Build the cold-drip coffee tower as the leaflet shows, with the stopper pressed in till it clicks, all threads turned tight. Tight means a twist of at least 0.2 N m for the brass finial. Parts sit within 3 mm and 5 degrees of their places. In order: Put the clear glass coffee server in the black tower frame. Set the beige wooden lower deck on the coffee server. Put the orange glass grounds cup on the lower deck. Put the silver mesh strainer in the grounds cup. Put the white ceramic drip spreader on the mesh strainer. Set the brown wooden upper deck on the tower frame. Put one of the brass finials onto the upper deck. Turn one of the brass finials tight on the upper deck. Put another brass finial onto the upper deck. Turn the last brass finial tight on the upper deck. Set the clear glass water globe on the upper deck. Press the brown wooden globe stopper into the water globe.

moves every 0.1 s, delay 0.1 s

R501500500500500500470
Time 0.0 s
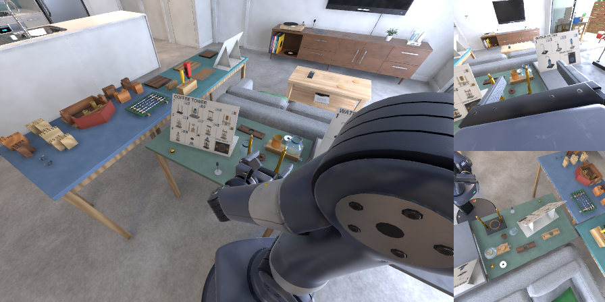C549 R540608339568516572573480435110e533526268

R501500507501500505500
R503501517503500514500
R504503530505502523500
R505505543506503531500
R504507554506504536500
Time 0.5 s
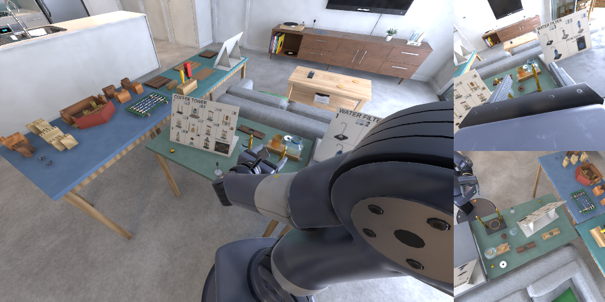C549 R540610348564529571574502433080e536526266

R504508559506506538500
R503510561505508538500
R502511561504509537500
R502512561503510536500
R502511559501511534500
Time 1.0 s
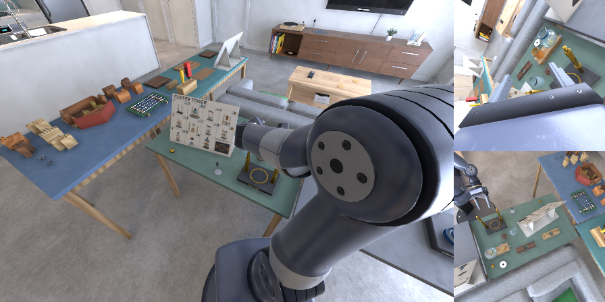C549 R542615380543560568543552426080e534527274

R501512555500512532500
R500513551500512530500
R499518546499513530500
R498523540497514530500
R495533537495516533500
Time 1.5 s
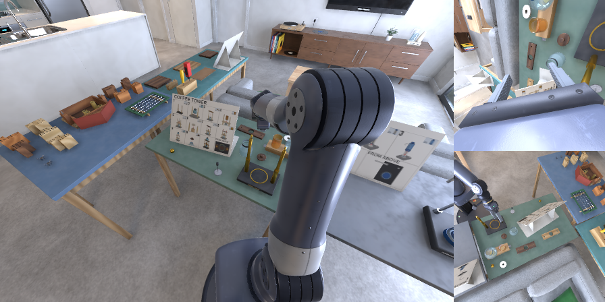C549 R542623408518578559490562422080e535532298

R492543533492519536500
R489551524490520536500
R486557515489520535500
R486557506489518530500
R487555500489516525500
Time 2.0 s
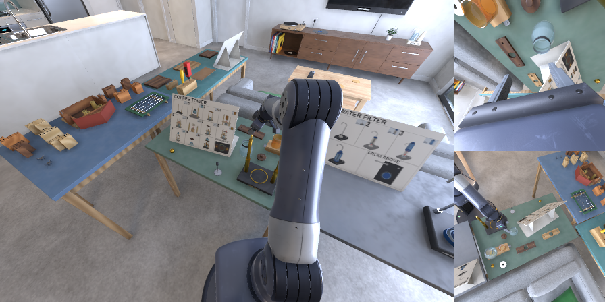C549 R537649421483588545433523429080e541548323

R489545499491511517500
R492533501496505509500
R495519501499501503500
R498508500
hold
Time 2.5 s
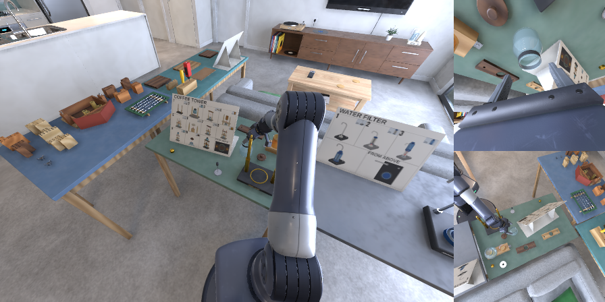C549 R532668422470587539421500438080e544561335

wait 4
R500498498
hold
hold
R500501500
R497511502
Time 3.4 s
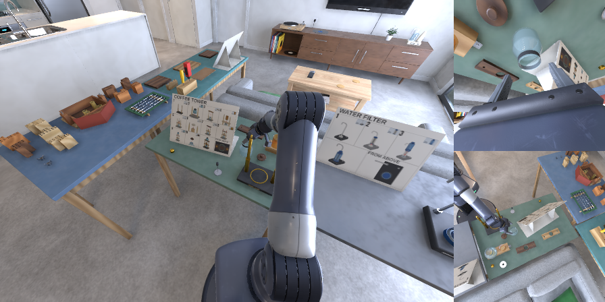C549 R532668422470587539422500438080e544561335

R494522504
R493525505500501501500
R494522505
R497512503
hold
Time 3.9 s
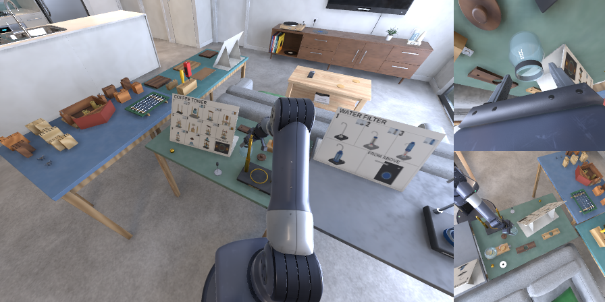C549 R529679425469587538421499439080e543568341

hold
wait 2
R500499499500500500460
R500499499500500500460
R500499499500500500460
R500499499500500500460
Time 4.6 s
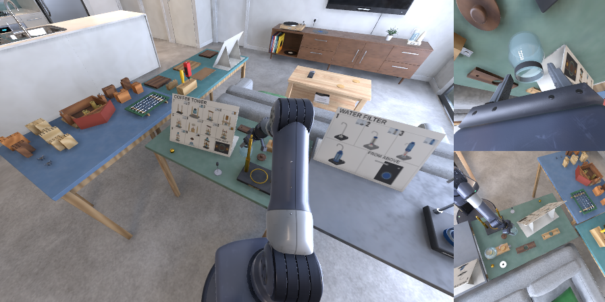C549 R529679425469587539421499439070e543569341

R500499499500500500460
R501499499501500500490
R501499499501500500490
R501500499500500500490
R500500500
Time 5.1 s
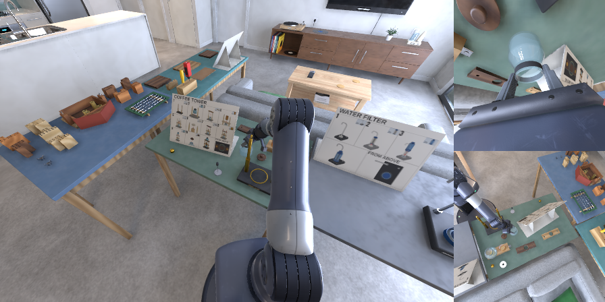C549 R530679425469587539421500439056e543568341

hold
hold
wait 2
R502487498
R505473497500503499500
R515462491498510499500
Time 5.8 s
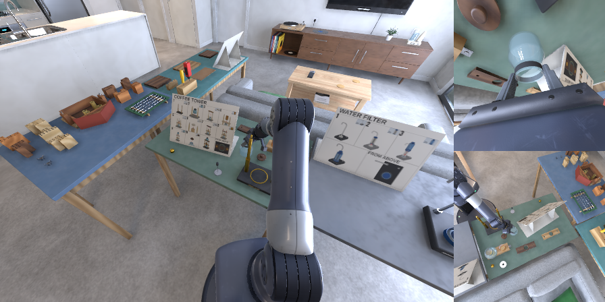C549 R530677424469587539421499439056e543567340

R524458484496516499500
R527455478495520499500
R524456473495523498500
R520457469496525498500
R516457465498527498500
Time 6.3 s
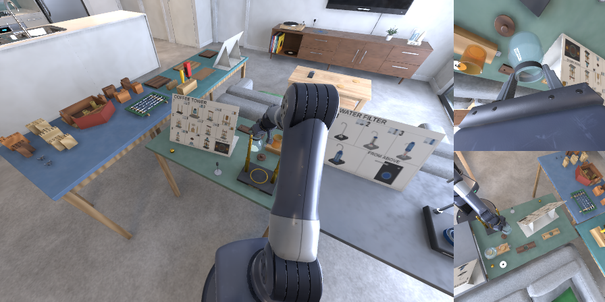C549 R541656415483590540406498465056e543550326

R512459461499529498500
R507463459500529498500
R504468457501529499500
R502477457503528499500
R500494461504526499500
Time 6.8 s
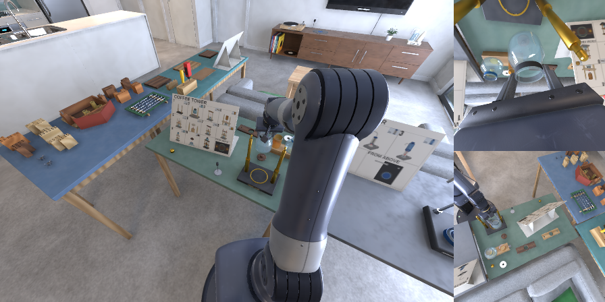C549 R546635395508591541401501517056e539534301

R499511466504524498500
R498531474504519499500
R497545483503514500500
R497551490502509500500
R497548495501505500500
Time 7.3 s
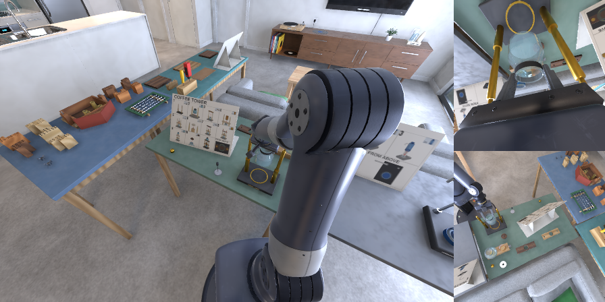C549 R546645379526588540415500553056e534532297

R497541497
R499528499501501500500
R500514498
hold
R500499499
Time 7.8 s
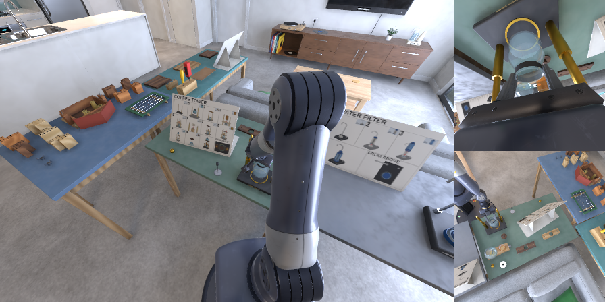C549 R545664378528587540418500557056e532540312

hold
R500500500
R501505500
R501510499
R501512499
R500510499
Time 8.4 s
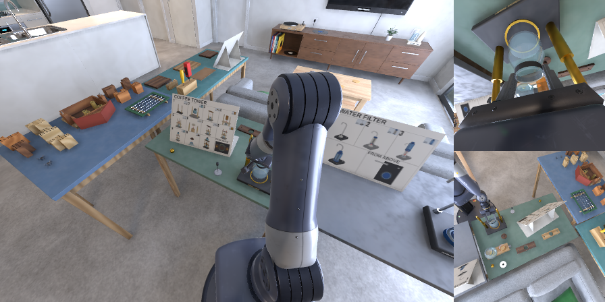C549 R545667378528587540418500557056e532541314

R500510499
R500510499
R500509499
R500508499
hold
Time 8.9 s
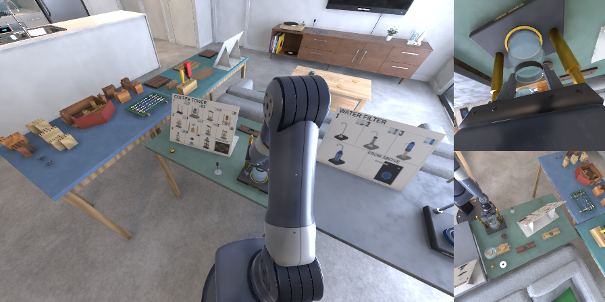C549 R545673378528587540418500557056e531544319

R501501500
hold
hold
R501501499500500500516
hold
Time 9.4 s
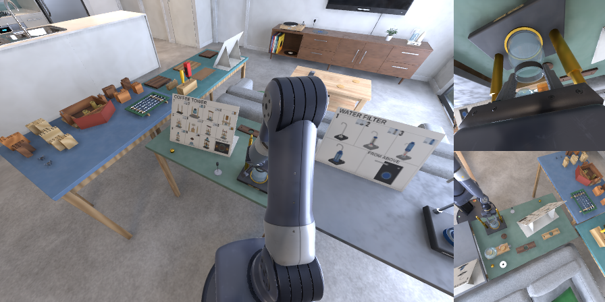C549 R545674378528587540418500557056e531545320

hold
hold
hold
hold
R497487494
R493473488
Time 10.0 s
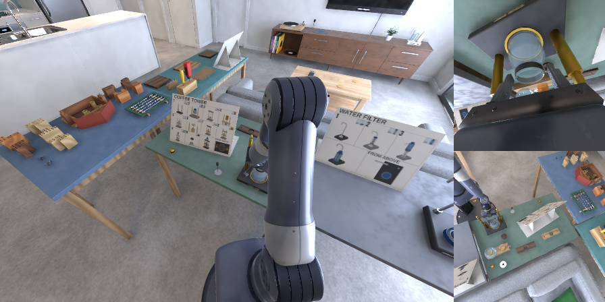C549 R545674378528587540418500557072e531545320

R491460482
R489452477
R485446478
R480446483
R474448492
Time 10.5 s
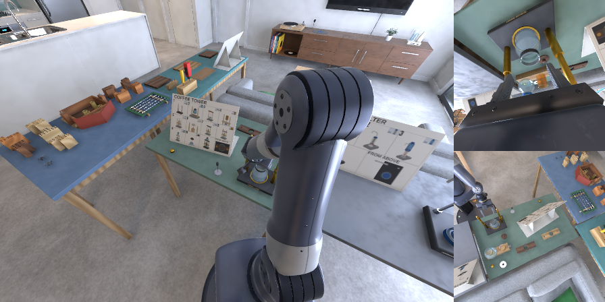C549 R539652369528587541418500557072e531532296

R471454501
R475464504
R482476503
R491487501
hold
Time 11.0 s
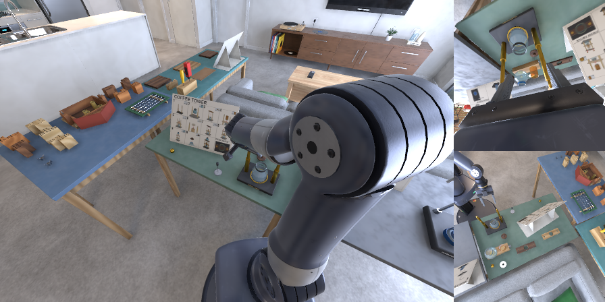C549 R526630368528587540418500557072e531528280

hold
hold
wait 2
R501500501
hold
hold
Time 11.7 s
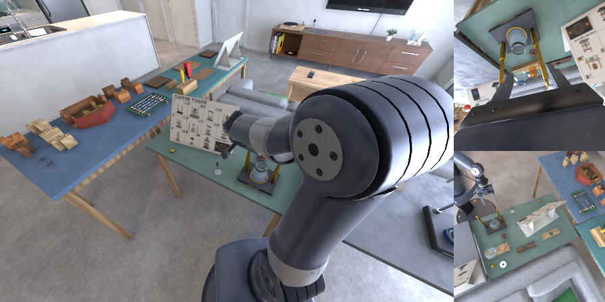C549 R525629368528587540418500557072e531528280

R501500500
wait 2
R500495499e500495500
R500486499e500486500
R501478500e500480500
R501476500e501479499
R501477500e501480499
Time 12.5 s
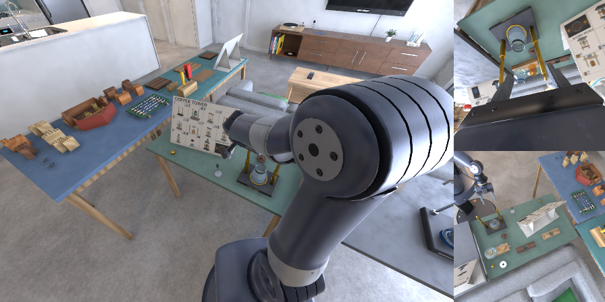C549 R525629368528587540418500557072e531528280

R500482500e500480501
R501489500e499485503
hold
R501500499
hold
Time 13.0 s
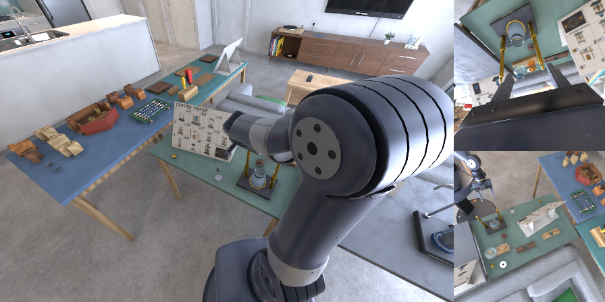C549 R525630368528587540418500557072e531528280

hold
hold
B501502499
B504506496
B509511492
B513517488
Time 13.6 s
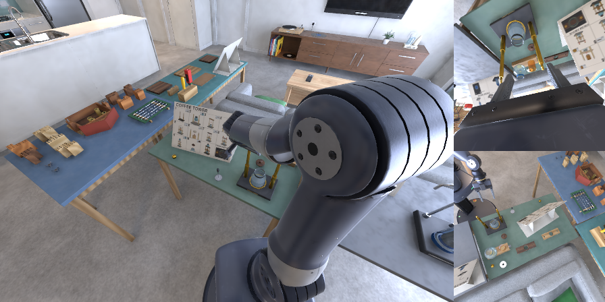C549 R525630368528587541418500557072e531528280

B517523485
B521529481
B525533477
B529538474
B532542471
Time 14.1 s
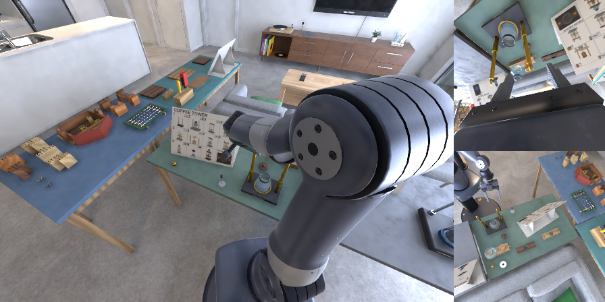C549 R525630368528587541418500557072e531528280

B534545469
B537548467
B540551465
B542554462
B542555462
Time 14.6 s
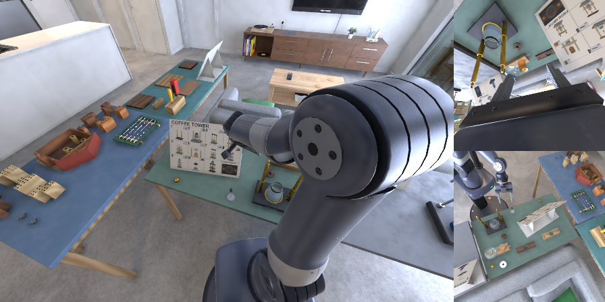C549 R525629368528587541418500557072e531528280

B544557461
B545557460
B544556461
B544557460
B541554463
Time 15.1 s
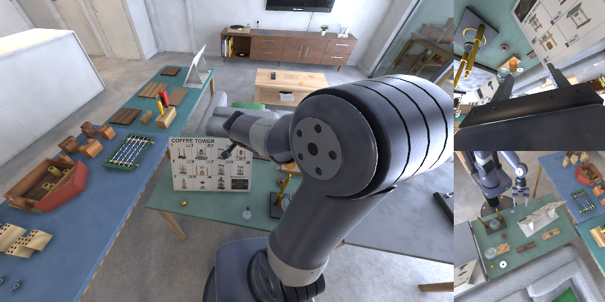C549 R525630368528587541418500557072e531528280

B541553463
B539550465
B537548467
B534544470
B530540473
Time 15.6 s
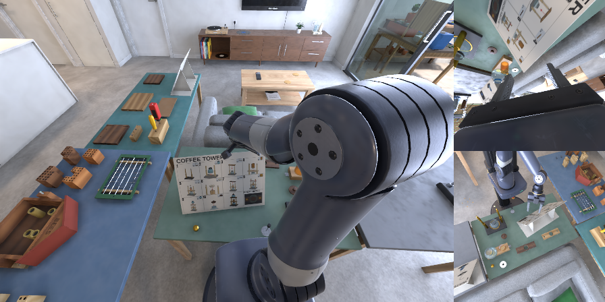C549 R525630368528587540418500557072e532528280

B527536475
B523531478
B520527482
B515520486
B511515489
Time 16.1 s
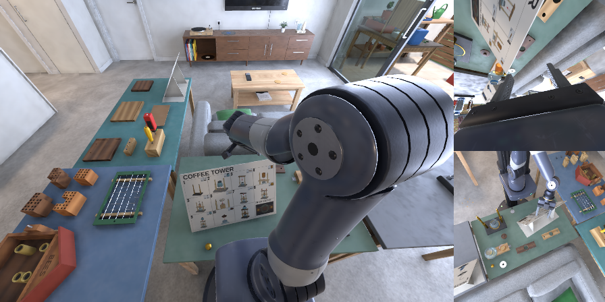C549 R525630368528587540418500557072e532528280

B507509494
hold
hold
hold
R496507508500501501512
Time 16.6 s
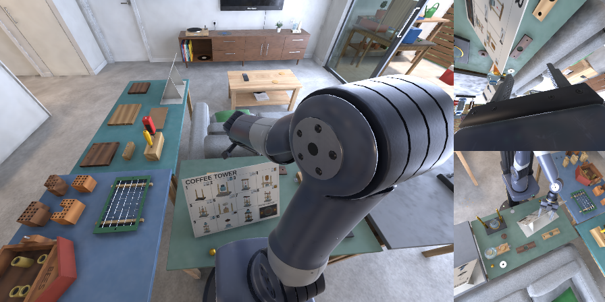C549 R525630368528587540418500557072e531528280

R490515517499503503500
R485525525499505504500
R483533528499507506500
R481541527498509507500
R480546523497511509500
